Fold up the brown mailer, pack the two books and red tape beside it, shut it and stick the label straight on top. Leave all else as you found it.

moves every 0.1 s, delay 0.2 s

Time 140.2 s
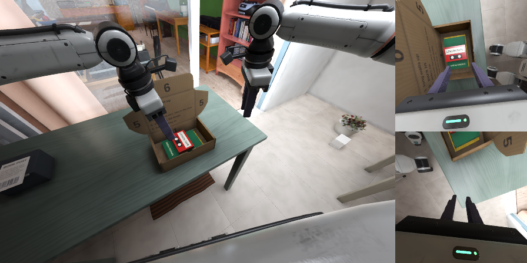C549 R543583347512599503501497600030e601521303 L473586327514599508548500412053e402521280 E488549

R455482512501485496500 L458472505491500515500
R456484518500485496500 L459478520491500516500
R459487526500485496500 L464487533491500516500
R463491533501484496500 L470494537492500514500
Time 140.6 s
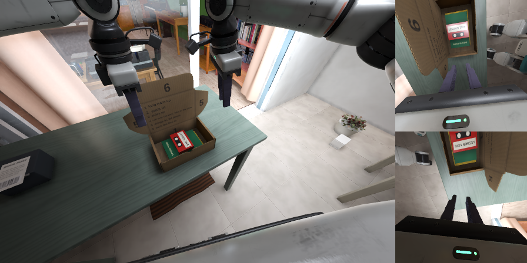C548 R523574352517598506479498598030e580515311 L455573327493600496548500412030e404512278 E488549

R470494537501485496500e445500500 L482498524496501509500
R476496538501487496500e445502495 L494500509
R484497528502491498500 L498501502501500501500
R494499514
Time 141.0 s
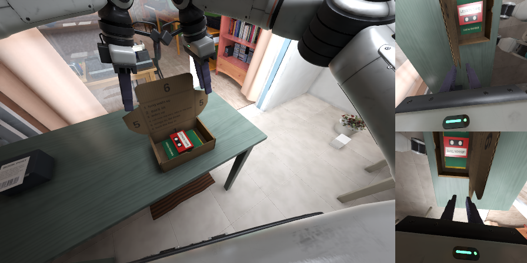C549 R508571366522597509457501590030e555514313 L445570338478597487547499412030e418512284 E488549

L501500501
R501501501501500500500
hold
hold
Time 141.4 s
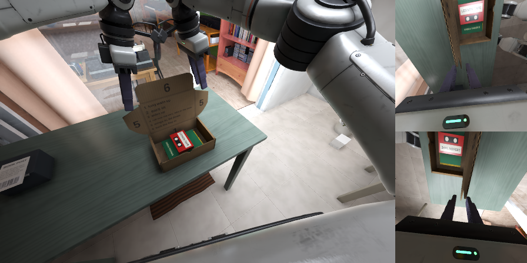C549 R505570371523597512452500588030e544515312 L445570339477597488548500412030e419512285 E488549

R501502501 L499502500
R504512503499501500500 L497513499
R507525505499502500500 L494525498499499500500e492509500
R508531506499502499500 L493531498499498499500e491511501
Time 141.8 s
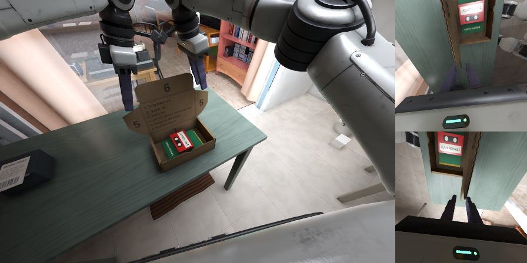C548 R506572372523597512453500588030e544517312 L444572339477597488548500412030e418513285 E488549

R507529505 L494528498499498499500
R503516503500501500500 L497517498
R501505501 L499506499
L500500500
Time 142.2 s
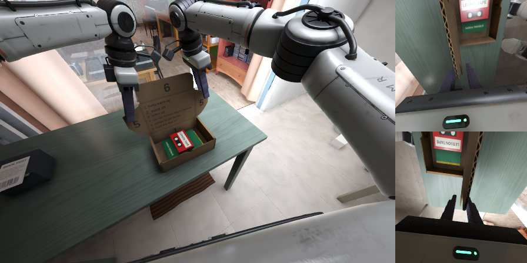C549 R509583374524597510455502589030e546522314 L442583337478597486550498413030e415517285 E488549

R500500499500500500470 L500500500500500500470
R500500500
hold
hold
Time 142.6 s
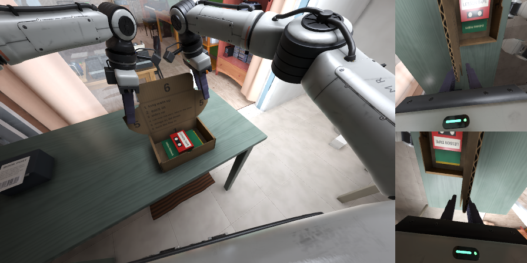C549 R509583374524597510455501589030e547522314 L442583338478597486550498413030e414517285 E488549

hold
hold
hold
hold
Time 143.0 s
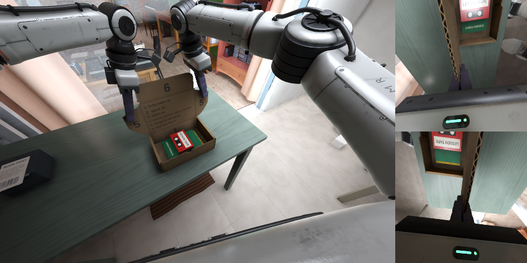C549 R509583374524597510455502589002e546522314 L442583338478597486550498413002e414517285 E488549

R500500499500501500500 L500500500500499500500
R502500495502508501500 L503500496502492501500
R504500491503515502500 L506500492503485502500
R505500489503518502500 L507500490504482502500
R504501489503519502500 L507500491504482501500
R503501489503519503500 L507501492504481501500e497495497
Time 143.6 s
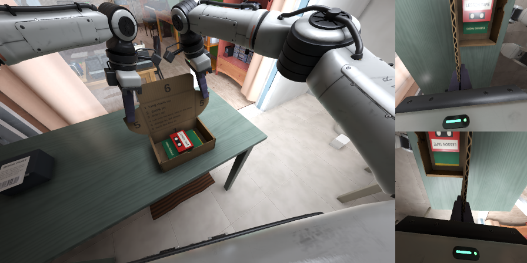C549 R510583371523597510469498595002e551521315 L444583335479597486562502422002e413517284 E488549

R503501489503519503500 L508501492504481501500
R502501490502518503500e509496500 L508501493504481500500
R501502490502518503500e510496499 L508501493504481500500
R501502490502519504500e511498500 L508502494505481500500
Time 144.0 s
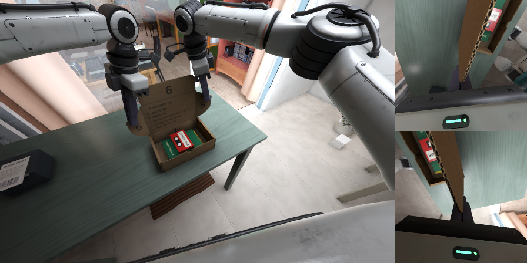C549 R511584367522597509493493599002e556521315 L446584332480597486579507439002e412515283 E488549

R501502489502519504500 L509502494505482500500
R500502490502519504500 L509502495505482499500
R499502490502518505500 L509503495505481499500
R499503490502518505500 L509503496506481499500
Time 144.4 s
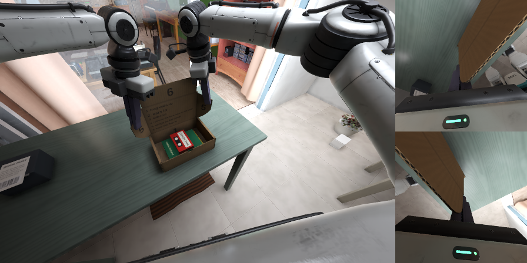C549 R512585363519598507521489597002e561520315 L450585329484598488593511464002e410514282 E488549

R498503490502518505500 L509503496506482499500
R498503491501518505500 L509503497506482498500
R497503491501518506500 L509503498506482498500e496495496
R497503491501518506500 L509503498506482498500e496494495
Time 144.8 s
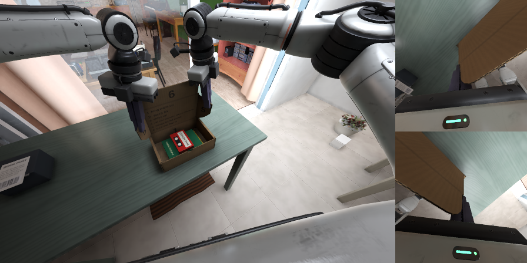C549 R512586358513599506547489588002e566521315 L454586327488599492599512492002e408514281 E488549

R497503491501518506500e512498498 L509503498506482498500
R496503492501518507500 L508503499507482497500
R496503493501518507500 L508503500507482497500
R496503493501518507500 L508504501507482497500
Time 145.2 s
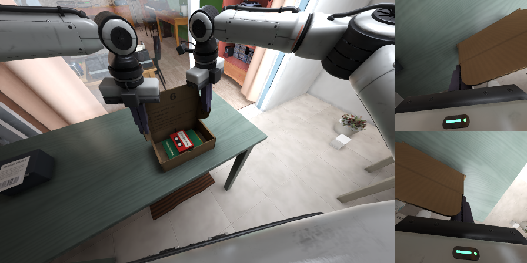C549 R510587355506600505570492571002e572521314 L457587326492600497598508519002e406512279 E488549

R497503493501517507500 L508504500507483497500
R498506493505513508500 L507506498510487500500
R501509493509509509500 L506509495512492503500
R504512491512504509500 L506513492514496505500
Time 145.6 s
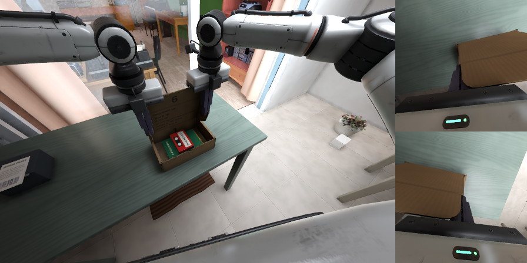C549 R508589351496600508587500548002e581522313 L461589326496600507588500547002e404510277 E488549

R506515491515501509500 L506515490516498507500e511488500
R506516491516501509500e532507487 L505516490516499508500
R506516493515501509500 L505516491515500509500
R505517494515500508500 L503517492515500509500
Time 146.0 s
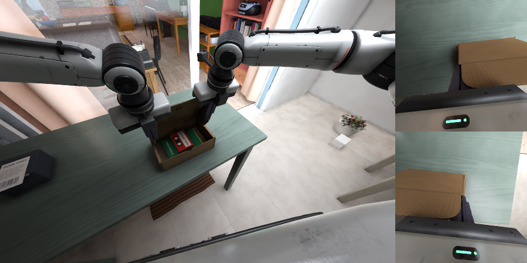C549 R510594348484595526590503544002e592525309 L464593323487595527586497551002e406507277 E488549

R504518495516500508500 L503518493516499509500
R504518496515501509500 L502519495516499508500
R503516497514501508500 L502517496515500508500
R501510498508500505500 L501511498509500505500
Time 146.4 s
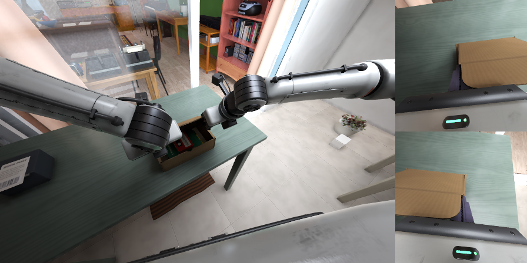C549 R511602344471581551589504545002e606534302 L466601319473581552586497550002e423506284 E488549

L500504499503499501500
hold
hold
R501500501500500500514
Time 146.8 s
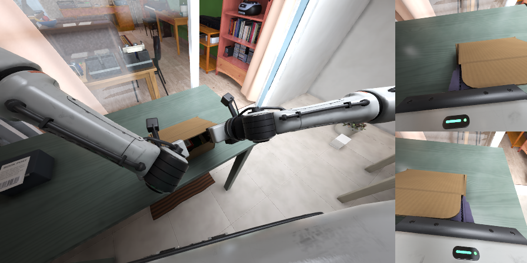C549 R512605343466573559589505545002e608538301 L466605318468573560587496550002e429509286 E488549

hold
hold
hold
hold
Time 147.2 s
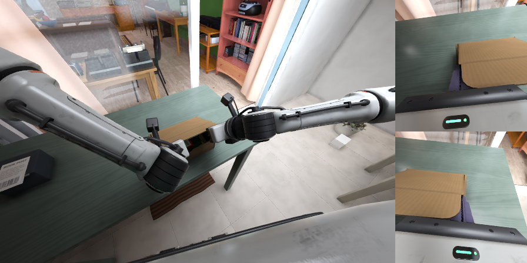C549 R512605343466573559589504546002e608538301 L466605318468573560587496550002e429509286 E488549

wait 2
L500501501
R500500499
R501496497
R504491494499500499500
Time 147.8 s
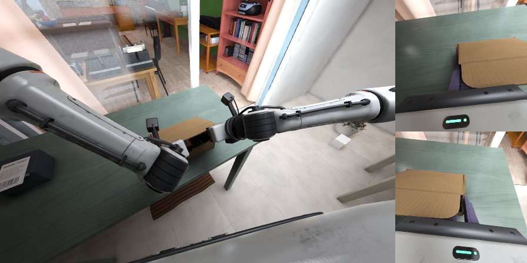C549 R512605343466573559589505546016e608538301 L466605318468573561586496550002e429509286 E488549

R510484489497500498500
R515480486495499496500
R518483491491499493500
R518489498487498490500e501477496
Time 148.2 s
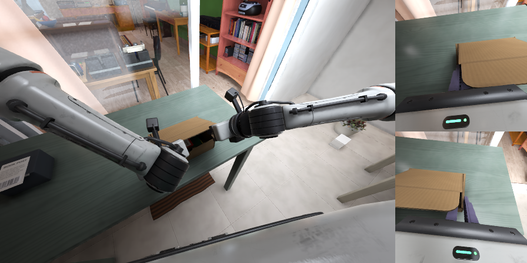C549 R516599339468576556589504546016e612534298 L466605318468573560586496550002e429509286 E488549

R515490505485498490500
R509490510485498492500
R501490519484497496500
R492490527483497499500
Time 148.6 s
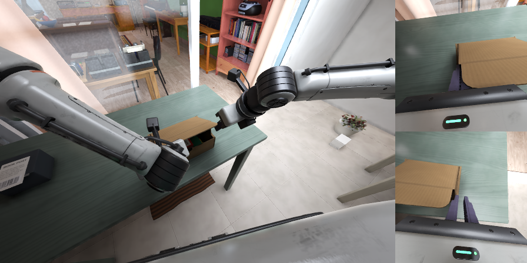C549 R522595339477588541588501547016e612527297 L466605318468573560586496550002e430509286 E488549

R487491529482497500500
R482492526483497500540
R474495519487493502540
R465500513491489503540
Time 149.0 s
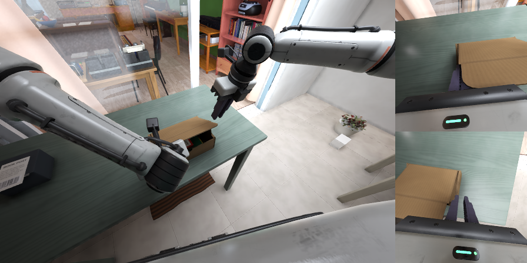C549 R517590352477596512585514550016e598524306 L466605318468573561586496550002e430509286 E488549

R457505505494487504540e460506517
R452507499496487505540e461507514
R451509496496486506540e460511512
R450509496496486506540
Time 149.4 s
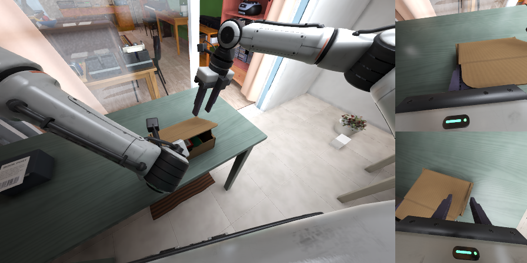C549 R502591355471596497575524561056e585526312 L466605318468573561586496550002e430509286 E488549

R451510495496486506540
R455513494496485506540 L500500500500500499514
R468524493496485506500
R482532493496486506500
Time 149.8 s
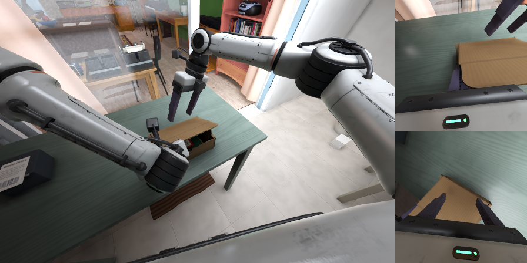C549 R478596352465592481555536575096e560534317 L466605318468573561586496550002e430509286 E488549

R495527493497492503500
R502516493
R503507496501500500500 L501496497
Re504499501 L503491493
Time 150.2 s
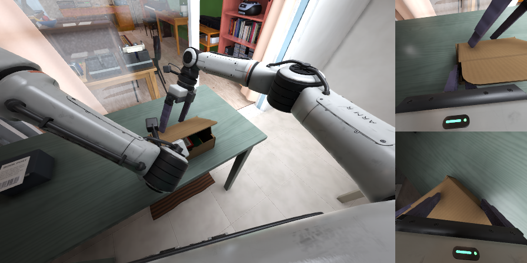C549 R474606349463588472542543580128e554542317 L466605318469573560586496550016e429509286 E488549

L504484486496501499500
L503479479492501497500
L497482479488501495500e470483482
L493486482485502494484
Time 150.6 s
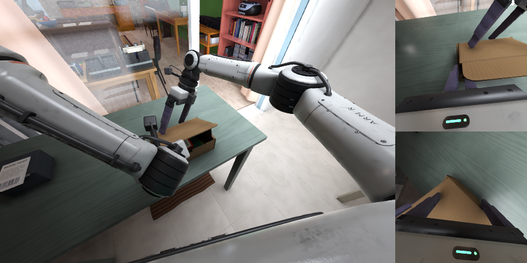C549 R474606348462588472542544580128e555543317 L467601314470576558587497550016e428506285 E488549

L496481483487503492500
L501471483492504491500
L507461482498505491500
L513457484502505492500
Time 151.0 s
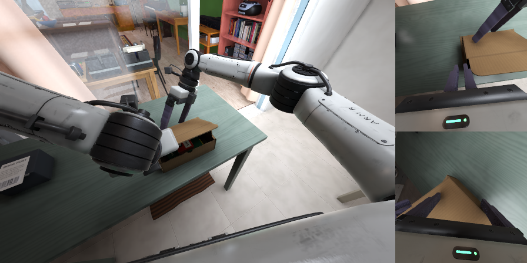C549 R474606348462588471542544579128e555542317 L466591305480587544588497547010e414500277 E488549

L524464496503504494500e501484488
L535476510502502496500e521487504
L543489522501501498500e535494516
L544500528e542501522
